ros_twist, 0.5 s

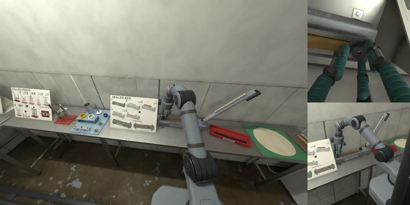R 678 178 92, 5 13 -99, -84 54 3, 35. Camera 25 180 776, 77 10 -63, 13 -99 0

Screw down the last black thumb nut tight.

twist: {linear: {x: 0.000, y: 0.003, z: 0.001}, angular: {x: -0.24, y: -0.14, z: 2.22}}
gripper: {position: 0.035}
